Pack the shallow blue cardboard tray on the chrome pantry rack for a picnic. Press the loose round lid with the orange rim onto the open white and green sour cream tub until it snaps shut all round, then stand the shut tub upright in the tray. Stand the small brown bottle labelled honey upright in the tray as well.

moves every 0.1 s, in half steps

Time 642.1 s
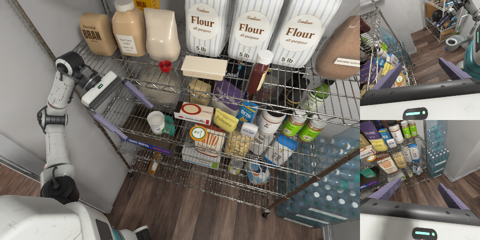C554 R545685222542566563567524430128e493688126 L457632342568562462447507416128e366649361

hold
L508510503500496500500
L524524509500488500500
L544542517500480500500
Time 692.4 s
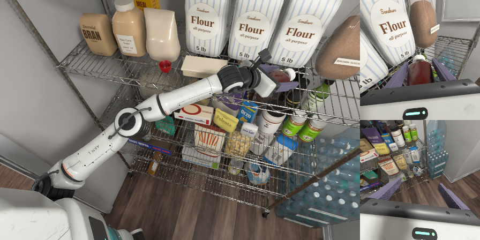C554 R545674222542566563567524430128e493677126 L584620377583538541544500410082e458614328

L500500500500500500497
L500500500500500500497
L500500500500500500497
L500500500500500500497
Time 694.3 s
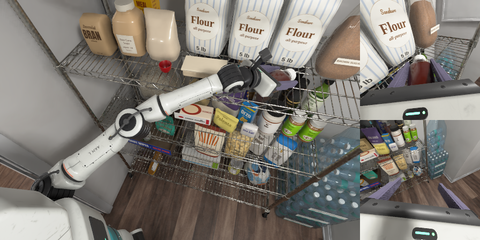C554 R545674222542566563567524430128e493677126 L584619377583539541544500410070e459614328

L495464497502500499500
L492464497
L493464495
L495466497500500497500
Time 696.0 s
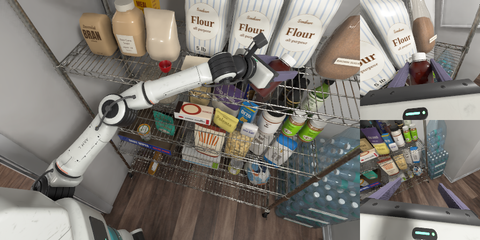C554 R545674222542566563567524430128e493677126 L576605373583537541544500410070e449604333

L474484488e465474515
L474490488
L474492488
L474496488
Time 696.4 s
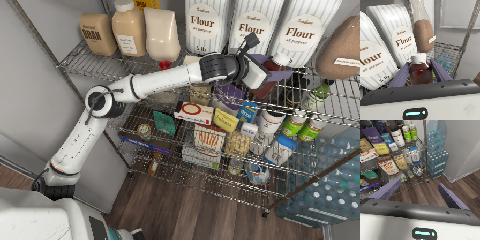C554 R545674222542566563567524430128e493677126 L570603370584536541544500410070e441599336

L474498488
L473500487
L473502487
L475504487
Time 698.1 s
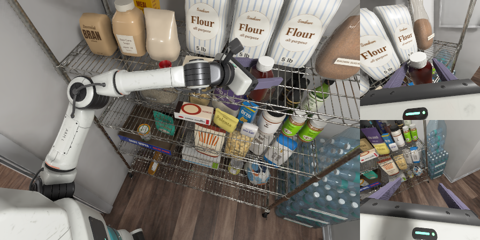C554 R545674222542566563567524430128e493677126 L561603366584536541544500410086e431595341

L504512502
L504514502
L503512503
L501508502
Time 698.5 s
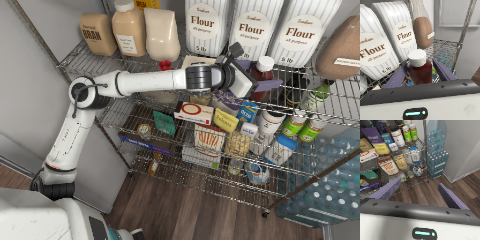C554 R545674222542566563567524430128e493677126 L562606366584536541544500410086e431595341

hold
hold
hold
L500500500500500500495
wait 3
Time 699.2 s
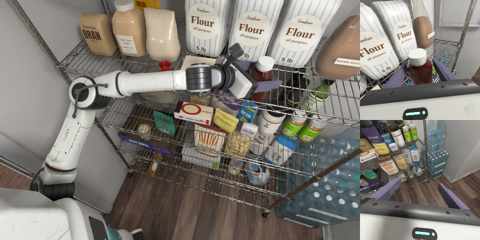C554 R545674222542566563567524430128e493677126 L562607366584536541544500410086e431596341

hold
L500500500500500500495
hold
L500500500500500500495
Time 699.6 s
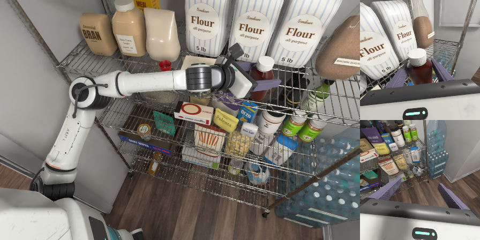C554 R545674222542566563567524430128e493677126 L562607366584536541544500410076e431596341

hold
L500500500500500500495
hold
L500500500500500500495
L499492498
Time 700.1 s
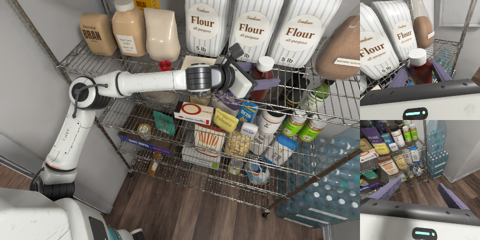C554 R545674222542566563567524430128e493677126 L562607366584536541544500410070e431596341

L496480498500500500505
L493468495
L492464494
L492472494
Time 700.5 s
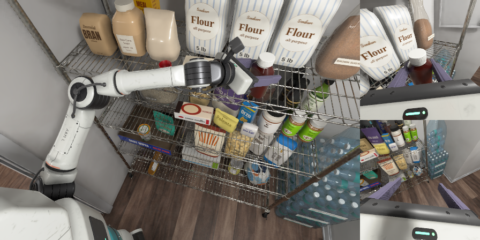C554 R545674222542566563567524430128e493677126 L561602366583536541544500410070e431594341

hold
hold
hold
L490492477500508500500
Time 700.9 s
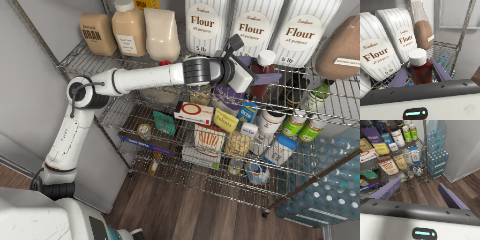C554 R545674222542566563567524430128e493677126 L560601365584536541544500410070e431594340

L481488450500516500500e471490509
L467490428500526500500e453492520
L453502416500534500500e438502533
L440524419500536500500
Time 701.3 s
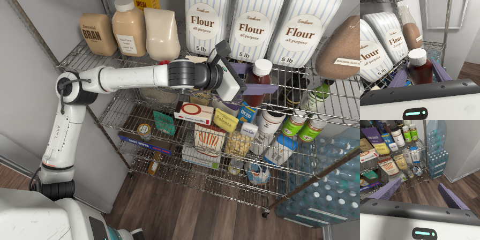C554 R545674222542566563567524430128e493677126 L554600351590536525527500404070e421593345

L432546432500536500500
L431566449498532501500
L433580466498530501500
L436588479498526501500
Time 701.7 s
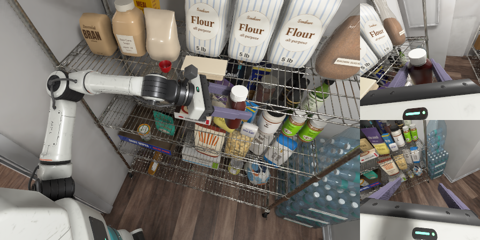C554 R545674222542566563567524430128e493677126 L539614339593536503503500400070e405603356

L440592489500522500500e438562535
L445596498501520502500e443562529
L449598502500518503500e447566525
L453602507498516501500e452566518
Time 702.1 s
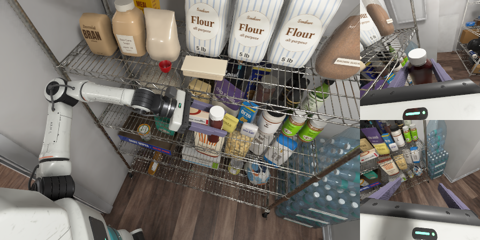C554 R545674222542566563567524430128e493677126 L527635338593536488487500401070e391618363

L457602508500514500500e452562512
L460600509500512500500e458558507
L464600510501510502500e466550503
L466600513501508502500e469544501
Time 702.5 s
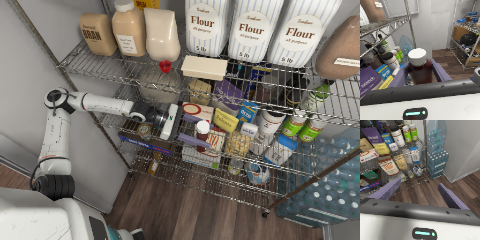C554 R545674222542566563567524430128e493677126 L518658340591536480478500402070e382631365

L466602513
L466602513
L466602516500498500500
L465600520500494500500
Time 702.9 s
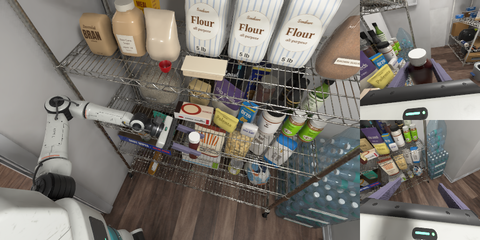C554 R545674222542566563567524430128e493677126 L510681343591536479477500403070e376640365

L460598521501488502500
L455594521501482502500
L447592522500478500500
L440588526500472503500
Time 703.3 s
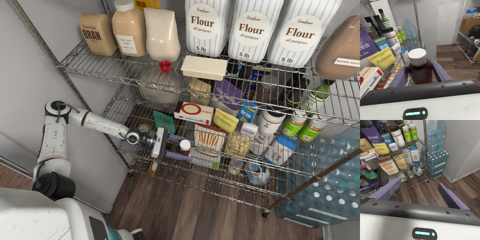C554 R545674222542566563567524430128e493677126 L500703348593535491490500401070e372644363

L433582532500468503500
Re498500501 L425576533500466500500e478518490
L421572534500464500500
L409576539501460502500
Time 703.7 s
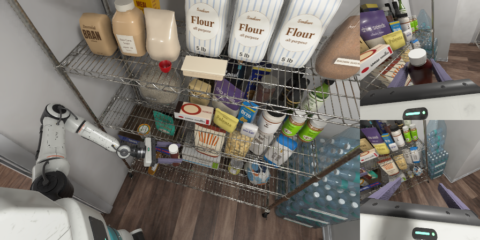C554 R545674222542566563567524430128e493677126 L485721355592536515516500401070e368647362

L411564535500462500500
L415558537500462500500
L414558538500462500500e511526501
L411556538499464498500e513532499
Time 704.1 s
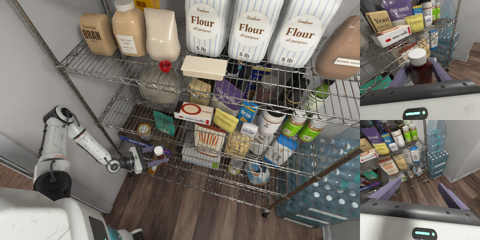C554 R545674222542566563567524430128e493677126 L465735363584536541544501410070e370652362

L407556539500464500500e513532499
L407552539500464500500e510536496
L407552539500464500500e512538495
L408552538500464500500e513540494
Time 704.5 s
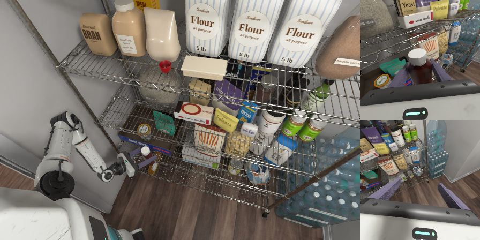C554 R545674222542566563567524430128e493677126 L443748372569536563567500426070e372660361

L414548535500466500500e513538494
L431536528500474500500
L455522518500482500500
L479508510
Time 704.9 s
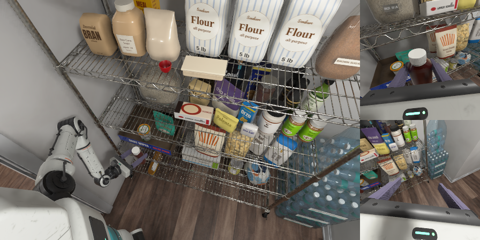C554 R545674222542566563567524430128e493677126 L429756378556536574580501440070e374667360

L494502502
hold
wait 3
L502496499
hold
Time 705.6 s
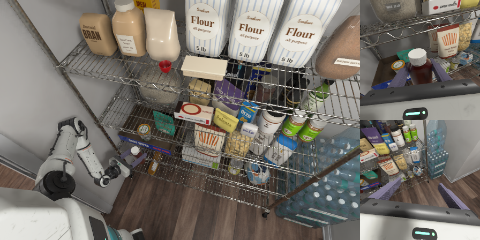C554 R545674222542566563567524430128e493677126 L427757378555536576581500441070e374667360

hold
hold
R500504500 L500502500
R500516500e500516500 L500514500e500514500
R500532500e500532500 L500530500e500530500
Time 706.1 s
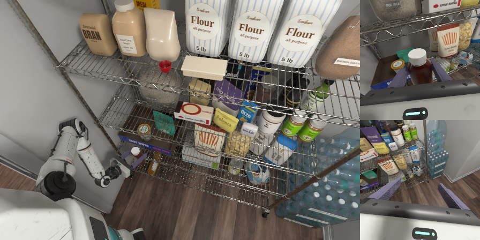C554 R545677222542566563567524430128e492679126 L427760378555536576581500441070e375668360

R500546500e497544500 L502542499e503542500
R499550498e494548500 L500548500e504546499
R499544498e497544500 L499542498e500542500
R502538499e500538500 L499536498e497536500
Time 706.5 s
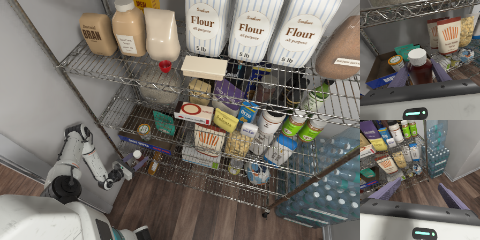C554 R545687222542566563567524430128e492689126 L427770378555536576581500441070e376679360

R502536499e500536500 L500534500e498534501
R500536500e502536499 L500534500e498534501
R500528500e507530499 L499524498e494528502
Re509514498 L499508498e494512502
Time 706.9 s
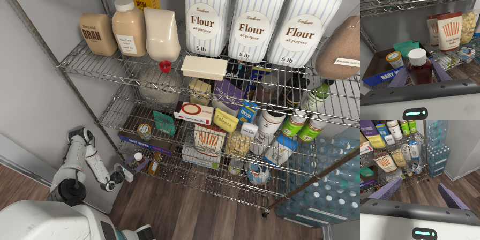C554 R545694222542566563567524430128e492697126 L427777378555536576581500441070e375686360

L500498500e496502501
R499500498
hold
hold
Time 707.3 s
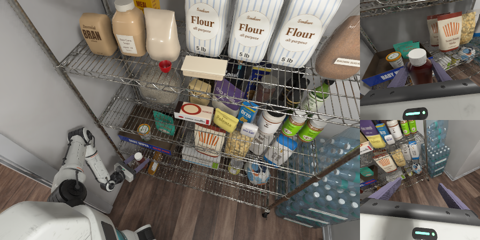C554 R545694222542566563567524430128e493697126 L427776378555536576581500441070e374686360

L510498518502500499500
L520498538503500497500
L530498562506500495500
L536496575509500492500
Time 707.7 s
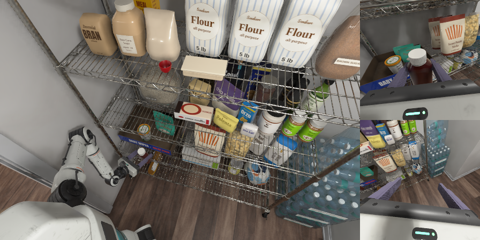C554 R545694222542566563567524430128e493697126 L431776387556533577581500441070e375686360

L540494579510498494500
L538496581509498495500
L540494582509500492500
L540496582509500492500
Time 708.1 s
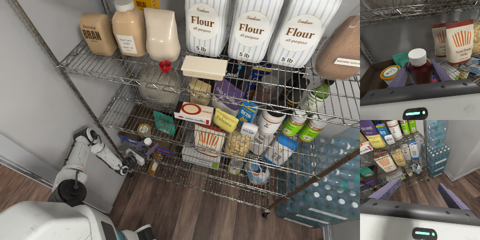C554 R545694222542566563567524430128e493697126 L441776407557522579581500441070e380689361

L540496582508500493500e538516501
L539498578508500493500e541518499
L534514566502498499500e534526494
L526538551494498505500
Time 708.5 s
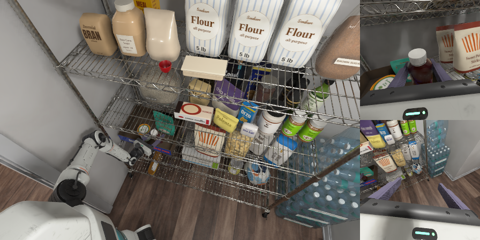C554 R545694222542566563567524430128e493697126 L449778424558518580581499442070e388694360

L519554534488500511500
L513564521485500513500
L509566513484498512500
L506562510485498510500
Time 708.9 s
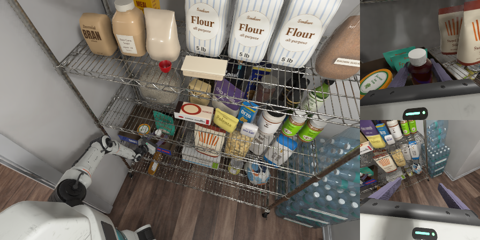C554 R545694222542566563567524430128e493697126 L453792429555532577581500442070e395700357

L504548507489500509500
L503532503
L500522500
L499518498
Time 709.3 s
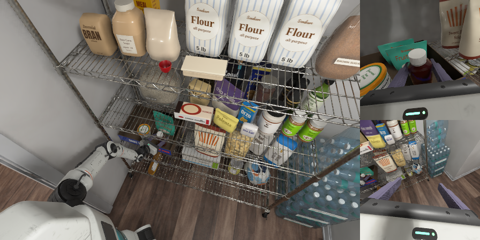C554 R545694222542566563567524430128e493697126 L453800429555536576581500441070e399706353

hold
L499504498
hold
hold
L500506500498500501522
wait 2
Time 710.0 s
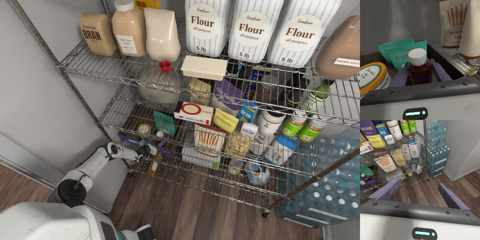C554 R545694222542566563567524430128e493697126 L453800430554536576581500442070e399708352

hold
hold
hold
L500502497
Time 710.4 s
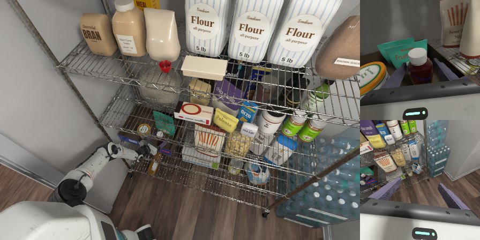C554 R545694222542566563567524430128e493697126 L453801430554536576581500442092e400708352

hold
L493496492
L484486479
L474472464
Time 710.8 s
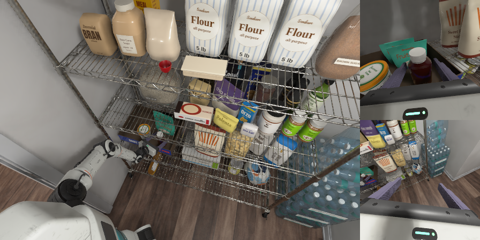C554 R545694222542566563567524430128e493697126 L451799426554536576581500442092e397705354

L465464451e457448530
L460460442502500499503e456448525
L458460433
L458462425500502500507
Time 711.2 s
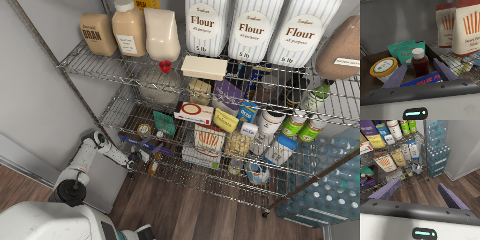C554 R545694222542566563567524430128e493697126 L442790412554536576582500442098e387694360

L459466419
L460468415500500500505
L461468412
L459468414502502499504
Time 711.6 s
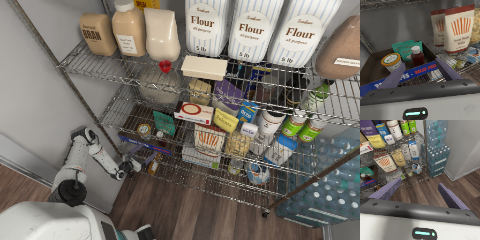C554 R545694222542566563567524430128e493697126 L434783395553537576582500442104e378688361

L462468417
L468474430
L478482450
L488492471e503502500
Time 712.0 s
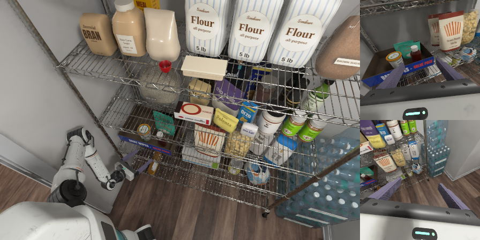C554 R545694222542566563567524430128e493697126 L427777380554536576581500442108e374686360

L494498487
L500500497499500498503
hold
hold
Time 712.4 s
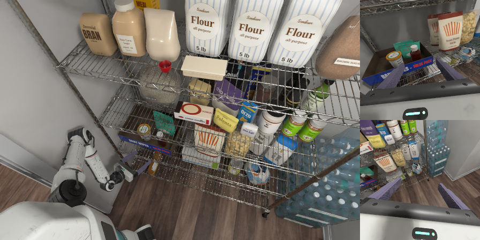C554 R545694222542566563567524430128e493697126 L427777379554537575581500442111e374686360

hold
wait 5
L498502501
hold
hold
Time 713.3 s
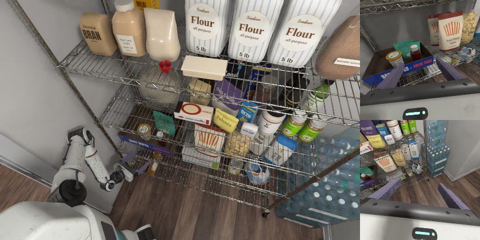C554 R545694222542566563567524430128e493697126 L427777379555536575581500442111e374686360

hold
hold
hold
hold
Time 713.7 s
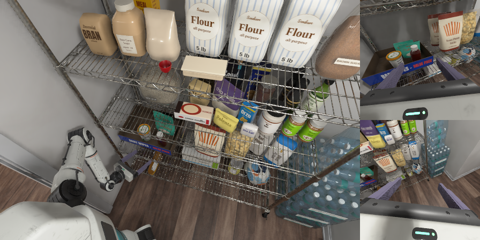C554 R545694222542566563567524430128e493697126 L427777379555536575581500442111e374686360

hold
hold
hold
hold
